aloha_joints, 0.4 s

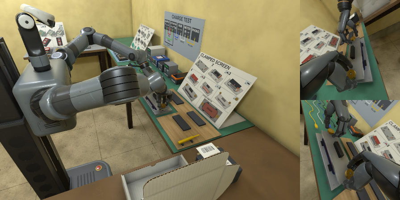R joints 111 64 -116 119 71 -31 53, 576 -64 853, 0 -3 -100, 80 60 -2, 39, tips 17 19 123, 26 75 125, 6 74 125, -13 40 66. L joints 96 76 -96 111 116 -39 -21, 575 139 857, 0 0 -100, -44 90 0, 39, tips 17 -19 123, 26 -74 125, 6 -75 125, -13 -40 66. Torso joints 503. Base. Camera 228 -766 1398, 30 78 -55, 93 -36 0
[1.673, 1.320, -1.681, 1.930, 2.025, -0.678, -0.366, 0.40, 0.017, -0.019, 0.123, 0.026, -0.074, 0.125, 0.006, -0.075, 0.125, -0.013, -0.040, 0.066, 1.932, 1.123, -2.024, 2.075, 1.240, -0.541, 0.918, 0.41, 0.017, 0.019, 0.123, 0.026, 0.075, 0.125, 0.006, 0.074, 0.125, -0.013, 0.040, 0.066, 0.503, 0.000, 0.000, 0.000]

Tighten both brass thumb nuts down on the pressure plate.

[1.858, 1.349, -1.979, 2.125, 1.352, -0.534, 0.649, 0.40, 0.017, -0.019, 0.123, 0.026, -0.074, 0.124, 0.006, -0.075, 0.125, -0.013, -0.040, 0.067, 1.777, 1.131, -1.769, 1.918, 1.910, -0.603, -0.123, 0.41, 0.017, 0.019, 0.123, 0.026, 0.075, 0.124, 0.006, 0.075, 0.125, -0.013, 0.040, 0.067, 0.502, 0.000, 0.000, 0.000]
